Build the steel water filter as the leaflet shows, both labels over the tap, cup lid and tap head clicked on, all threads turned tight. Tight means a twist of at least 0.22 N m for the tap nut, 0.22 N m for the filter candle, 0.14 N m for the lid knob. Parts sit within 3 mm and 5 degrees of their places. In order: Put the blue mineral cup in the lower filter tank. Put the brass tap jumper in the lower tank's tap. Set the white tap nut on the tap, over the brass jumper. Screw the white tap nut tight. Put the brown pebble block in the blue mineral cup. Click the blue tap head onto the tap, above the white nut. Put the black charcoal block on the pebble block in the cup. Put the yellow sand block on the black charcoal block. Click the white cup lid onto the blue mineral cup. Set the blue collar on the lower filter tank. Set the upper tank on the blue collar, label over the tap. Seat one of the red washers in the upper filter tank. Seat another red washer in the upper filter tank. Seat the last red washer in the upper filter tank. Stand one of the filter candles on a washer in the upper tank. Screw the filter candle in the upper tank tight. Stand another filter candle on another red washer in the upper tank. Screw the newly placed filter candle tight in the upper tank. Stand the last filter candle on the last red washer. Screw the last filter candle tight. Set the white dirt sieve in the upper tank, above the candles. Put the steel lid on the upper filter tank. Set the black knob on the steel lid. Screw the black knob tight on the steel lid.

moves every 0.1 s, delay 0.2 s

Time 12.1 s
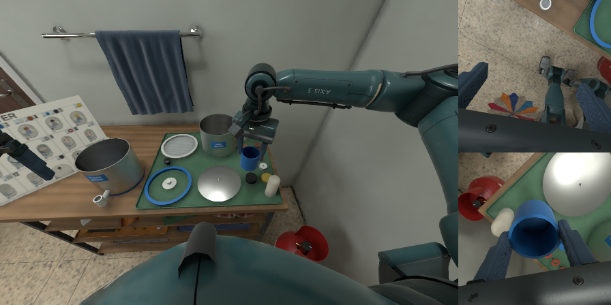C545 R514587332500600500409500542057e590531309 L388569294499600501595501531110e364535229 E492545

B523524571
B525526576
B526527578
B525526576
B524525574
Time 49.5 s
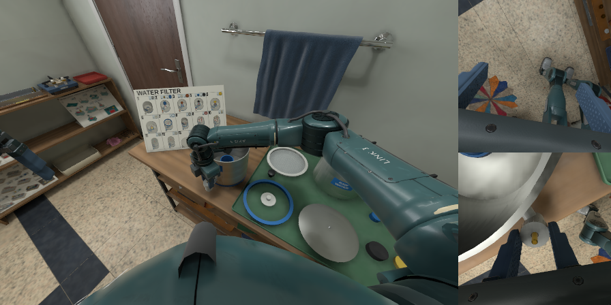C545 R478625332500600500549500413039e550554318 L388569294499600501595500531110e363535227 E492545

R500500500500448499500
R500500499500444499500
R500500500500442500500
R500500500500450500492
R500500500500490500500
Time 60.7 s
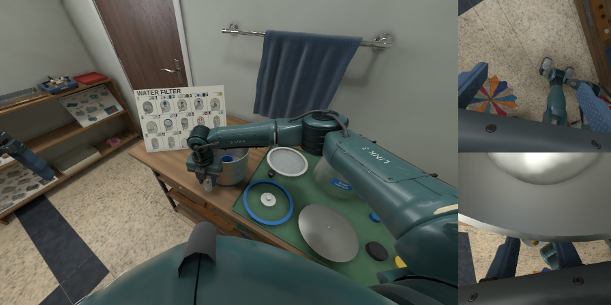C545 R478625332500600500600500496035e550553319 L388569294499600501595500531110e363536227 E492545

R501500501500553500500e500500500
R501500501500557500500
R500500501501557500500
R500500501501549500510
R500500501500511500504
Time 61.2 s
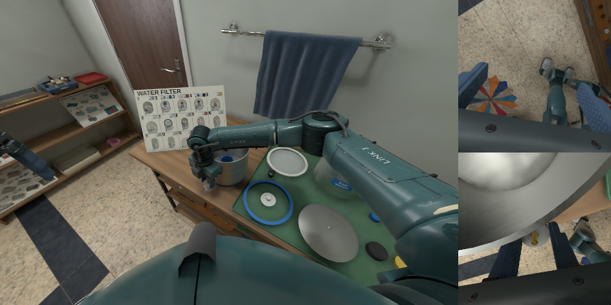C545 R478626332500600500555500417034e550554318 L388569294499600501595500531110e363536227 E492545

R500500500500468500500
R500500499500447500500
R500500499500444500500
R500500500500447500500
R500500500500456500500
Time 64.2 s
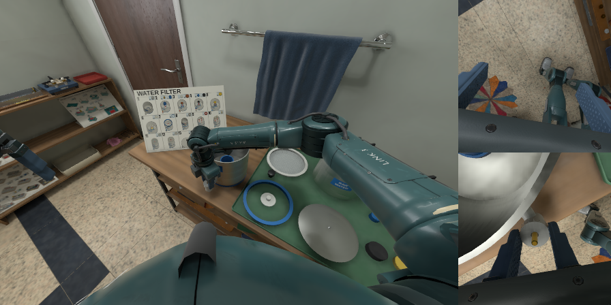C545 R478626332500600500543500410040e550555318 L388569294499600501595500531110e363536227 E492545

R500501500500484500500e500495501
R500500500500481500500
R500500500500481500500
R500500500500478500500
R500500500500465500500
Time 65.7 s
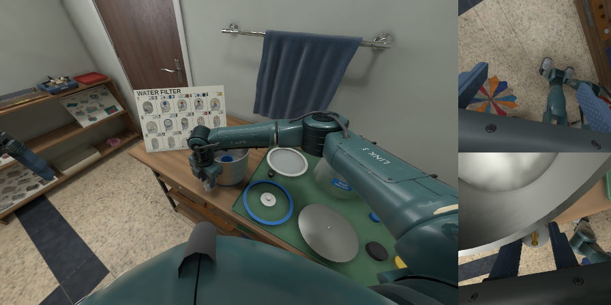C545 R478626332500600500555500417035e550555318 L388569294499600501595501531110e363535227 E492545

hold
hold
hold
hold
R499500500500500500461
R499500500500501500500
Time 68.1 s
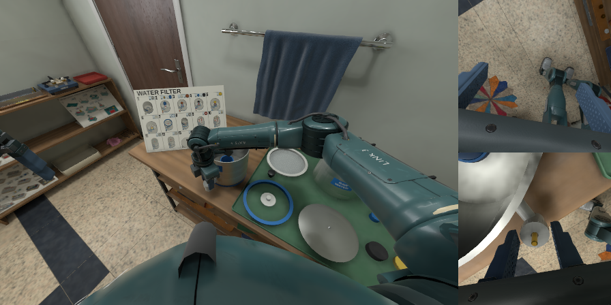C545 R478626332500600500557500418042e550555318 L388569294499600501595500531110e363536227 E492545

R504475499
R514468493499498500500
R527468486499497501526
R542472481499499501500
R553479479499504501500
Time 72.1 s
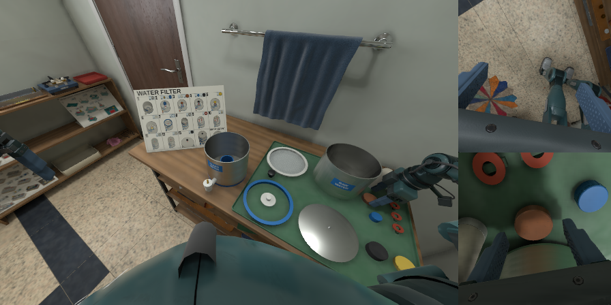C545 R633637324483598512439500421068e631542255 L388569294499600501595500531110e363536227 E492545

R500506500500500499460
R500502500500500500460
R500500500500500500460
R500500500500500500490
R500500500501500500490
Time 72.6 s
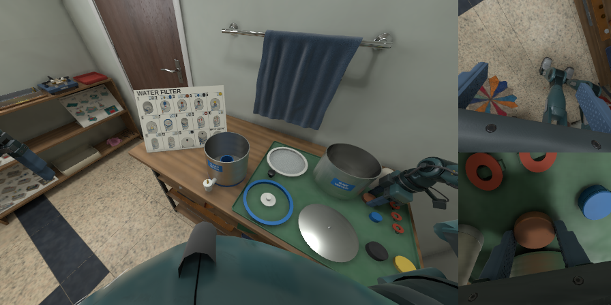C545 R633639324483598512439500421048e630542256 L388569294499600501595500531110e363536227 E492545

R500500500501500500490
R500500500500500500500
hold
hold
hold
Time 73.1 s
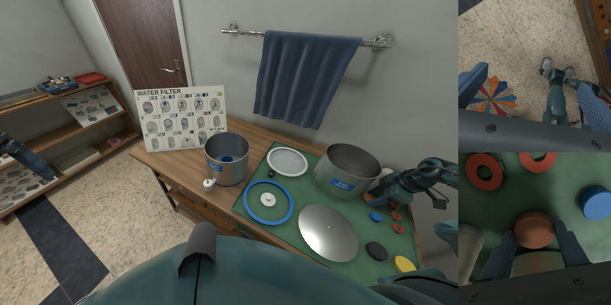C545 R633639324484598513439500421048e631542256 L388569294499600501595500531110e363536227 E492545

hold
R500491500
R498481498
R493476490
R485477482
R472478477e503494465
R458478475500501501500e501497465
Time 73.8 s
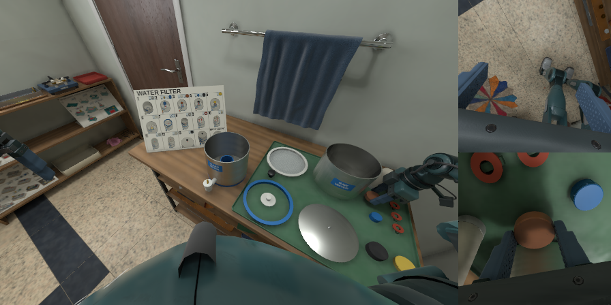C545 R630630320484598513439501421048e632540247 L388569294499600501595501531110e363536227 E492545

R449479480500502501500
R444482487499502501500
R440484496499500500500
R439484505500497500500
R441484515500493501500
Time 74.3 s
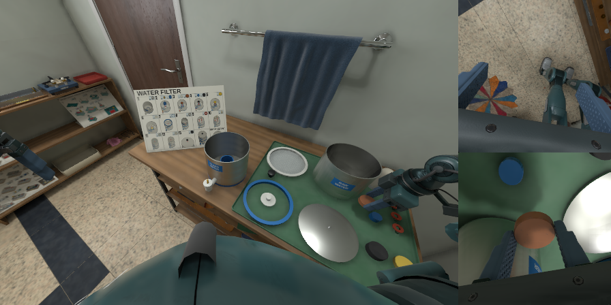C545 R603619312484598513437501422048e632538237 L388569294499600501595501531110e363535227 E492545

R443484522499490501500
R444484526500488501500
R444484527500487500500
R446484527500487500500
R446484528500487501500e482501557
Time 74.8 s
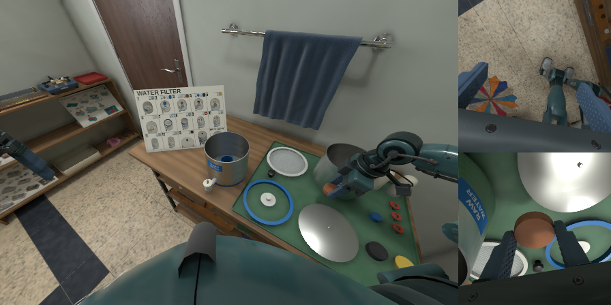C545 R576612321482598510450500413048e630541260 L388569294499600501595501531110e363535227 E492545

R447484527500487501500
R446483528501487500500
R446484527501488500500
R446484527500488500500
R447485527500487501500
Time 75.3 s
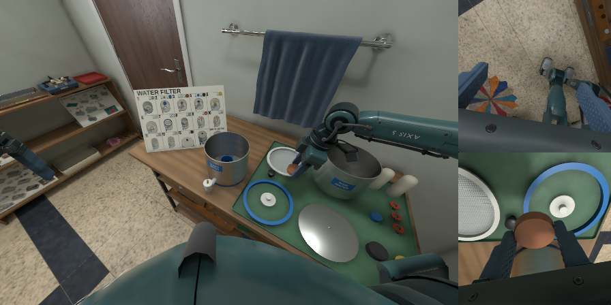C545 R547603335480598506473500404048e616541289 L388569294499600501595501531110e363535227 E492545

R447486527501487501500
R446488528501487500500e452494538
R447493527500486500500e448496534
R449506525500485500500e447502528
R455521522501485500500
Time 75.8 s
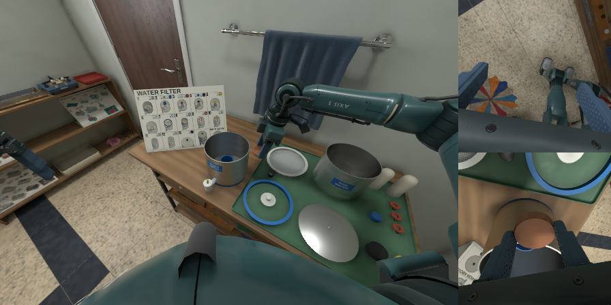C545 R519596350479598501497500400048e591539311 L388569294499600501595501531110e363536227 E492545

R464537519501485500500
R471546515501484500500
R480543510501487500500
R489531507501492500500
R496517503501496500500
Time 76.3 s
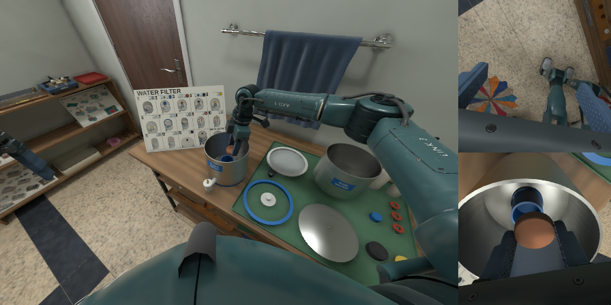C545 R497613360480598494527500404048e568548318 L388569294499600501595501531110e363535227 E492545

hold
hold
hold
R500500501
R499502501
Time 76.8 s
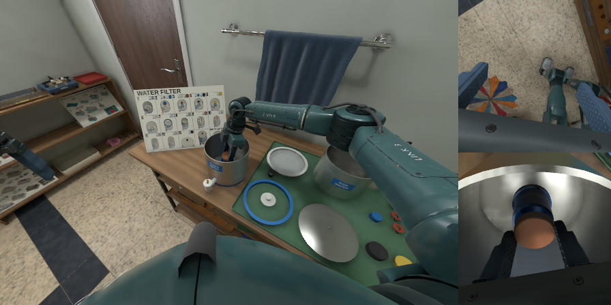C545 R496617361480598494530500405048e565551318 L388569294499600501595500531110e363535227 E492545

R497504501
R498505500
R499505500
R500505500
R500505500
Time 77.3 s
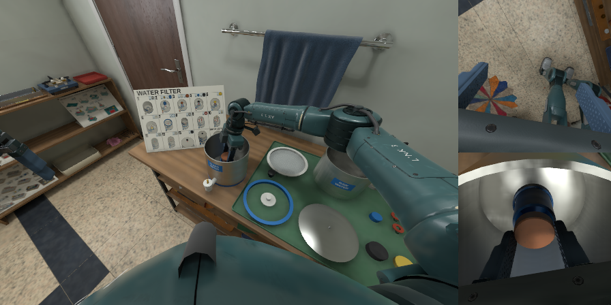C545 R495620361480598494530500405048e564552318 L388569294499600501595501531110e363535227 E492545

R500505500
R500505500
R500504500
R500504500500500500510
R500503500
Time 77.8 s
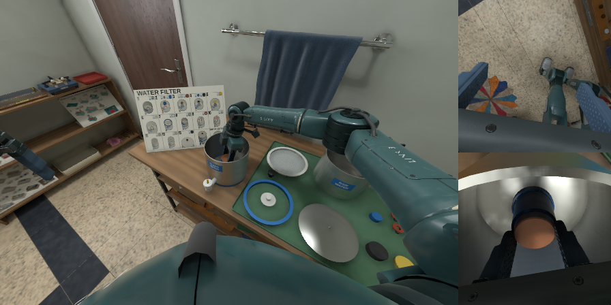C545 R495622361480598494530500405049e564553318 L388569294499600501595500531110e363535227 E492545

hold
hold
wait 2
R503487500500502500500
R507471499500504500500
R515456497500509500500
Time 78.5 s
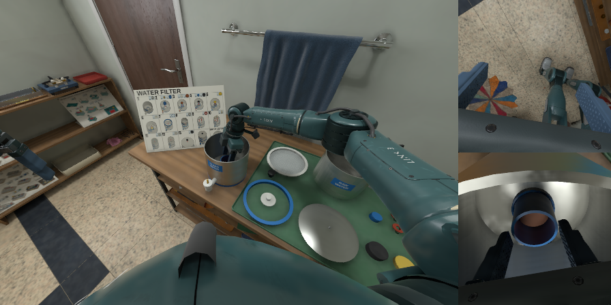C545 R495621361480598494529500404058e564552318 L388569294499600501595500531110e363535227 E492545

R524450494500514500492
R534455489500513499500
R540465484499509498500
R548483478499504498500
R555498474500499498500
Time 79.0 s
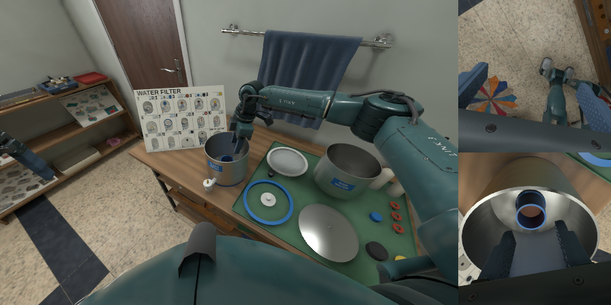C545 R507600358481598499512501401050e582541315 L388569294499600501595500531110e363536227 E492545

R558509471500496497500
R559514470499495496500
R559516470499494496500
R558516470500494496500e540500461
R558517469500494496500
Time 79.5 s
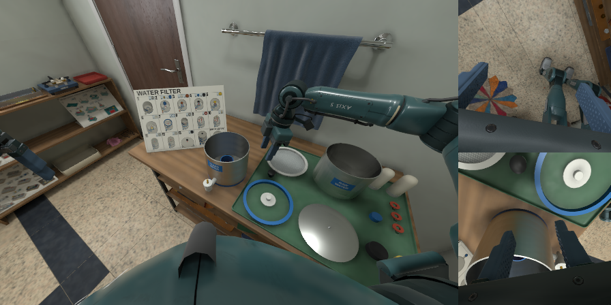C545 R536601344485599499515501401050e608541298 L388569294499600501595500531110e363535227 E492545

R558516470500494496500
R558516471500494496500
R557516471500495496500
R556516470500495496500
R557516470500494496500
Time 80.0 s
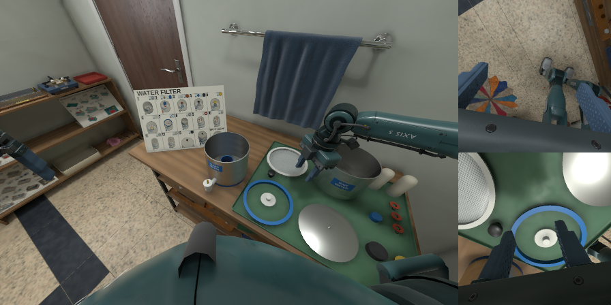C545 R570610326492600498527501404050e625542273 L388569294499600501595500531110e363536227 E492545

R558515471500495497500
R558515472501496497500
R558516474501497497500
R559517477500497497500e503497462
R558520483500498498500e501498473
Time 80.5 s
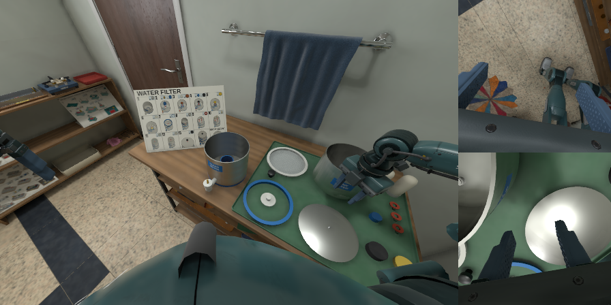C545 R601619312498600500535500406050e632539247 L388569294499600501595500531110e363536227 E492545

R556523488e501500485
R543523495500498499500
R529521500
R513512502500499499500
R504503501
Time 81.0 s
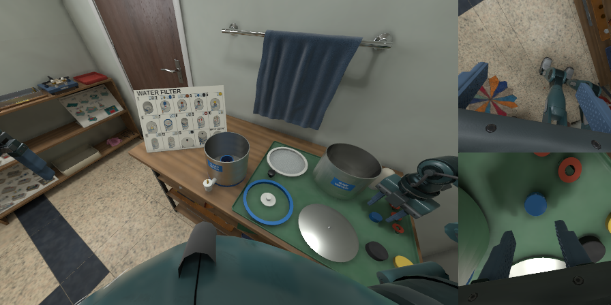C545 R625629307499600500538500407050e632539241 L388569294499600501595500531110e363536227 E492545

hold
hold
R500504500
R500508500
R500512500
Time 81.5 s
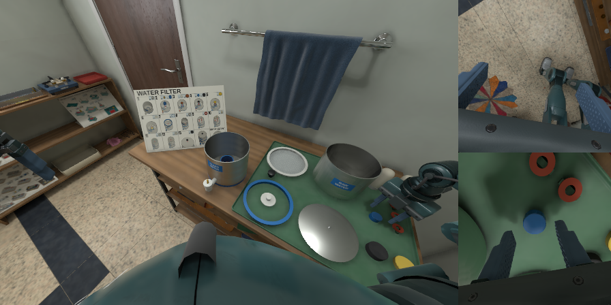C545 R627631307500600500538500407050e632539242 L388569294499600501595500531110e363536227 E492545

R500512500
R500511500
R500509500501499500460
R500506500501499500460
R500502500500500500460
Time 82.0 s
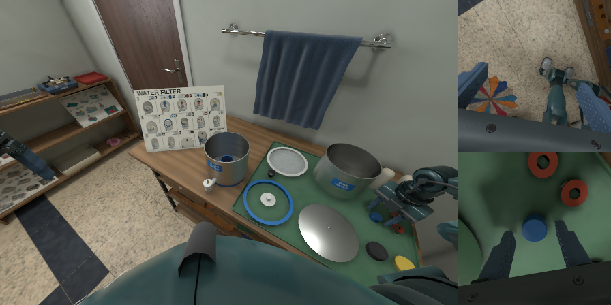C545 R627637307500600500538500408044e632539245 L388569294499600501595500531110e363536227 E492545

R500500500500500500465
hold
R500500500
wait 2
R499490500
R494480499500498500500
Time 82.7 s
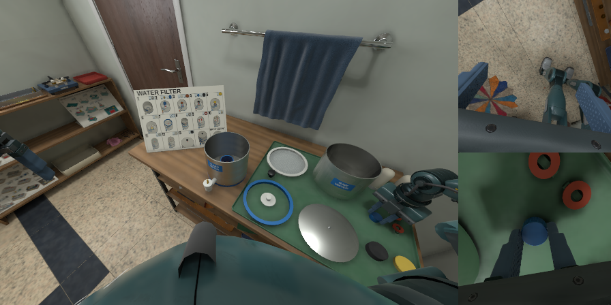C545 R627638307500600500539500408031e632540245 L388569294499600501595500531110e363536227 E492545

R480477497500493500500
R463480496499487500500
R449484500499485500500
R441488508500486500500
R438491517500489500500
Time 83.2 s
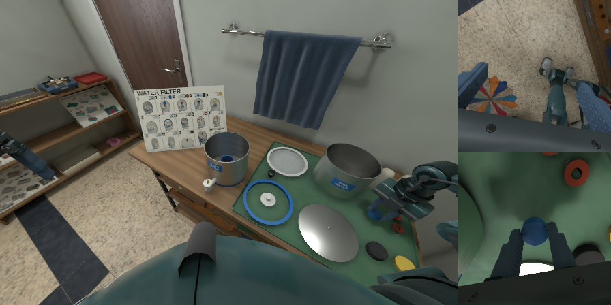C545 R613628306500600500553500415031e632538242 L388569294499600501595501531110e363536227 E492545

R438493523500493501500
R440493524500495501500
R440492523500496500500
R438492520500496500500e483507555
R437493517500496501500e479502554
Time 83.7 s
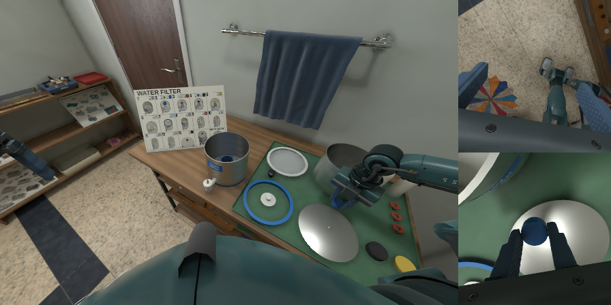C545 R584624315500600500564500423032e629543264 L388569294499600501595501531110e363535227 E492545

R438493512500496501500
R436493509500496501500
R436493507500496501500
R436492506500496500500
R435492505500497500500e453502545
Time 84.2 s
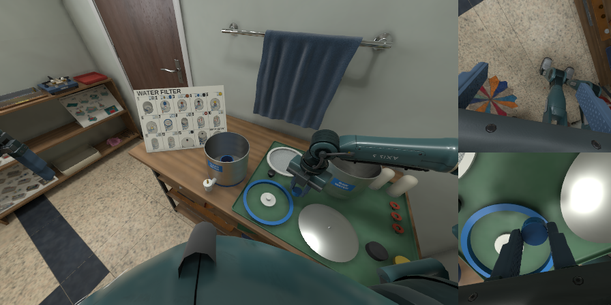C545 R547619322500600500570500428031e613545292 L388569294499600501595501531110e363535227 E492545

R436493505500497501500e449502540
R435493506500496501500e448501535
R436492506500496501500
R435492507501496501500
R437493508
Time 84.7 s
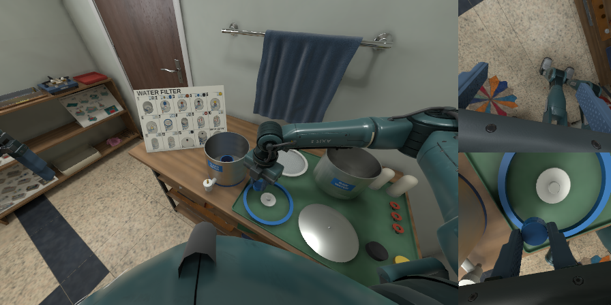C545 R516616325500600500574500433031e585546313 L388569294499600501595501531110e363535227 E492545

R438494511
R440496513500501500500
R452499512500502500500
R467502510501502501500
R484503506
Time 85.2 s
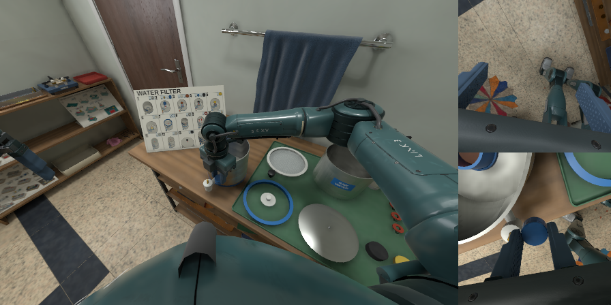C545 R481613330501600499575499433031e555548319 L388569294499600501595501531110e363535227 E492545

R495501503
R500500501
hold
R501501500
R502503501
R504506501
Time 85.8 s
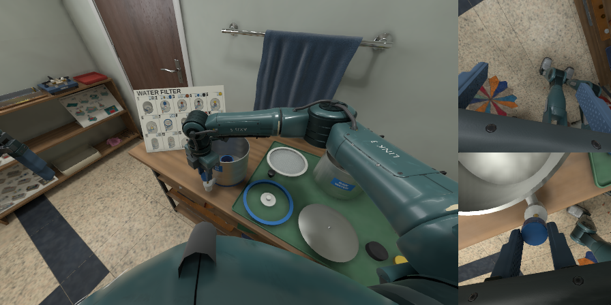C545 R477614332499600500574501433031e551549319 L388569294499600501595500531110e363536227 E492545

R503508501
R501508500
R500508500
R500507500
R500505500
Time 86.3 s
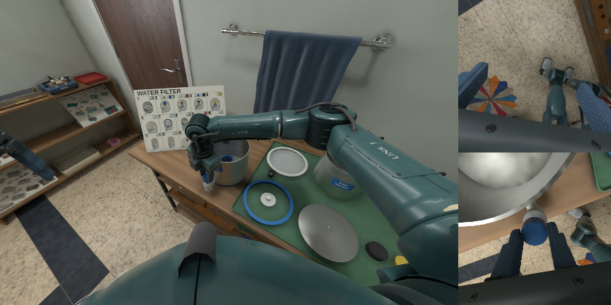C545 R478617332499600500574501433031e552550319 L388569294499600501595500531110e363536227 E492545

hold
hold
hold
R500505500
R500509500
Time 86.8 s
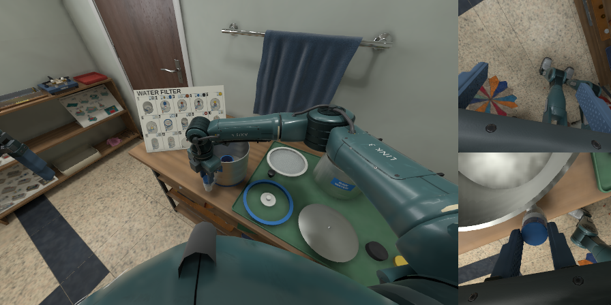C545 R478618332499600500574501433031e551551319 L388569294499600501595500531110e363536227 E492545

R500511500
R500511500
R500509500
hold
hold
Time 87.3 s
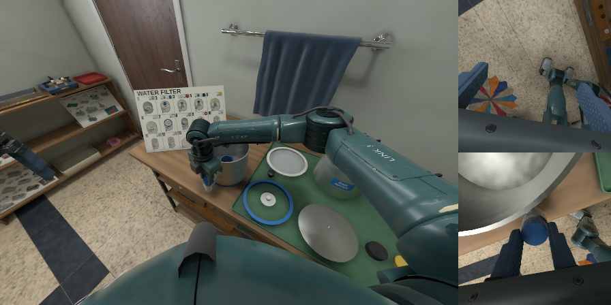C545 R477620332499600501574501433031e551552319 L388569294499600501595501531110e363536228 E492545

R500503500
R500499500
R500498500
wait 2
R500498500500500500511
hold
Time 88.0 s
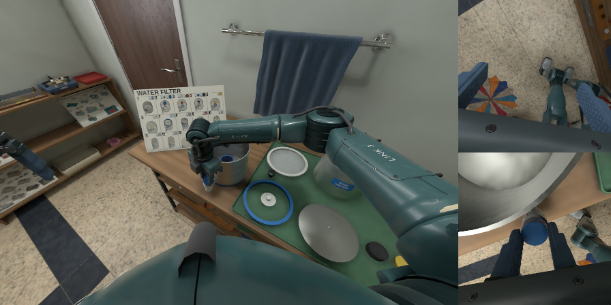C545 R478620332499600500574501433031e551552319 L388569294499600501595500531110e363535227 E492545

hold
hold
R501496500
R503488499
R511484495500499500500
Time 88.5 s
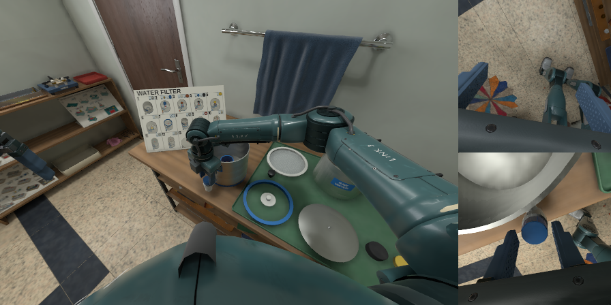C545 R478619332499600500574501433042e552551319 L388569294499600501595500531110e363535227 E492545

R525486490499497500500
R541493486499495500526e543492498
R552500484499495500500e552493494
R558504484498498501500
R560506486498502501500
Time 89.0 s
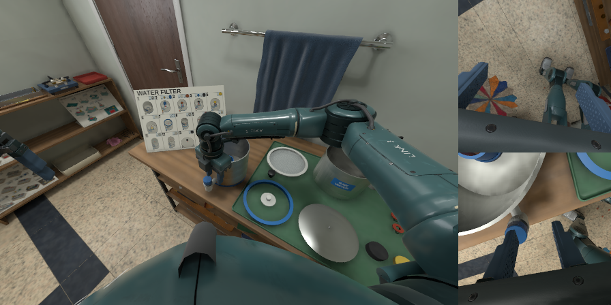C545 R491613328499600500577501437052e569547318 L388569294499600501595500531110e363535227 E492545

R563508489497505501500
R563508490497506502500
R562508491497507502500
R561508491497508502500
R561508492497508502500
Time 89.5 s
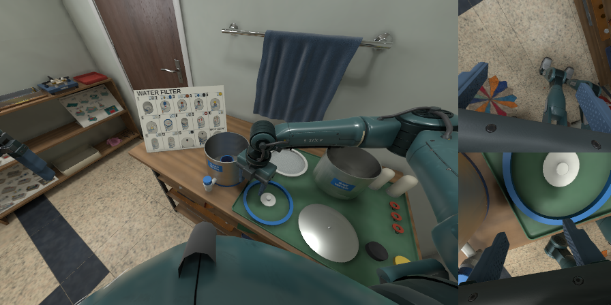C545 R526617321495600496572501431068e601548304 L388569294499600501595500531110e363536227 E492545

R562507491497507502500e544492452
R562507490498507502500
R561507489498508502500
R560508485497508502500
R558507482498507502500
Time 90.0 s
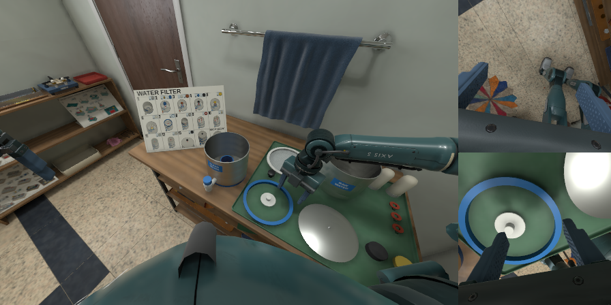C545 R556621316490599493563501422068e623545277 L388569294499600501595500531110e363536227 E492545

R557507477498507502500
R555507472498508502500
R552507467498508502500
R550507462499507501500e504489445
R546508459499507501500e500490446
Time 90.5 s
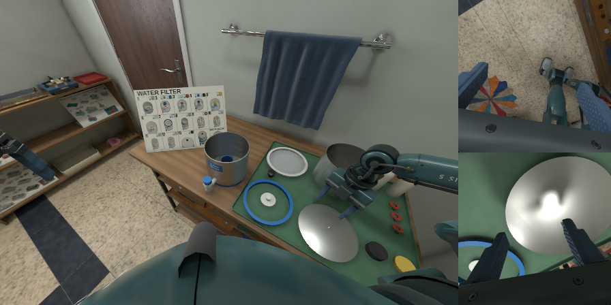C545 R586624305484598491551500414068e632539248 L388569294499600501595500531110e363536227 E492545

R542509456499507501500
R534510460499507501500
R525511468499505500500
R514508481500503500500
R506504492
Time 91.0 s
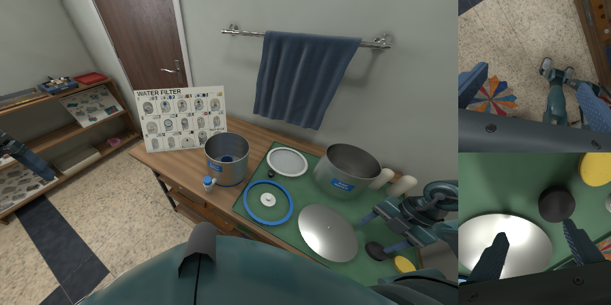C545 R607629284481598492540500408068e630534226 L388569294499600501595500531110e363536227 E492545

hold
hold
hold
hold
R500503500
R500508499
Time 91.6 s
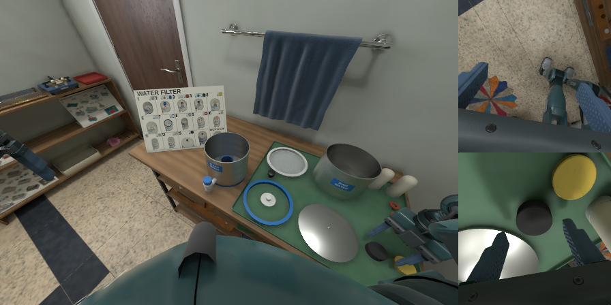C545 R610631281480598492538500408068e629533224 L388569294499600501595500531110e363536227 E492545

R500511499
R500511500
R501510500
R500509500500500499460
R500505500500500499460e500505502
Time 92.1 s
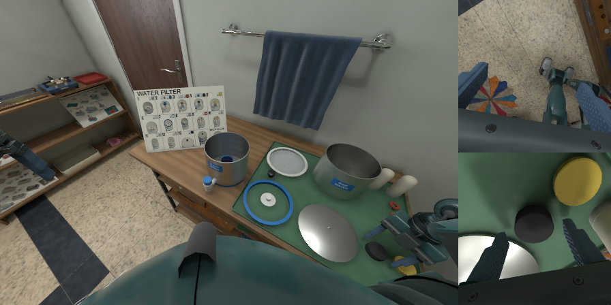C545 R610636280480598492538500407068e630534227 L388569294499600501595500531110e363536227 E492545

R500502501500500500460
R500500500500500500460
R500499500500500500460
R500500500500500500490
R500500500500500500490
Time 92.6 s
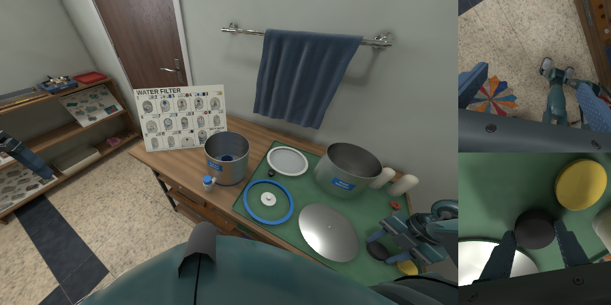C545 R610636280481598492538500408048e630534228 L388568294499600501595500531110e363535228 E492545

R500500500500500500490
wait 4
R499489501
R497478505
R487472517
R476472531
R466475540
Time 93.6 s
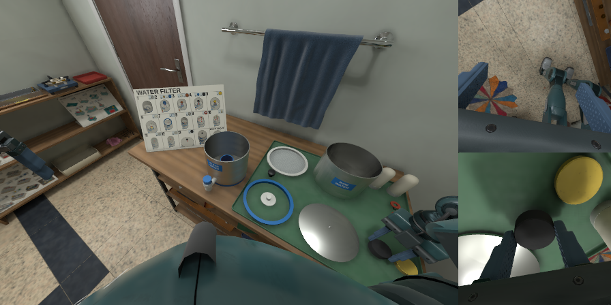C545 R607628284481598492538500408048e630533226 L388568294499600501595500531110e363535228 E492545

R458478543500501501500
R453480541
R450480539
R448481536
R446481536e492509556
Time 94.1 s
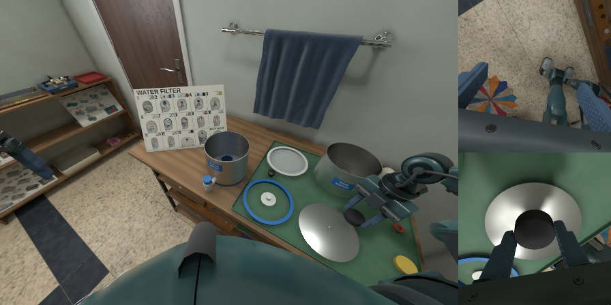C545 R588617303481598492537499407048e632538247 L388568294499600501595501531110e363535228 E492545

R446481534e487506557
R446480534500501501500e482501558
R446481534e476502556
R447481534e471500555
R446482533
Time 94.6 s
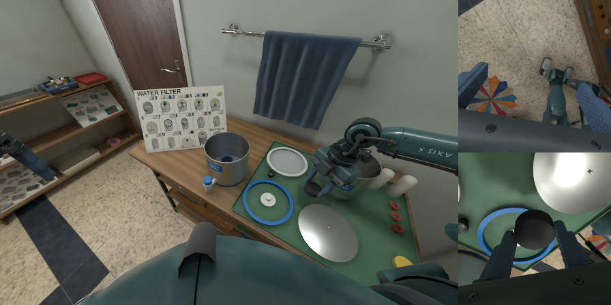C545 R560608321481598492537499407048e623542278 L388569294499600501595501531110e363535227 E492545

R446480534501501500500
R446481534
R446482534
R446485533
R447490533
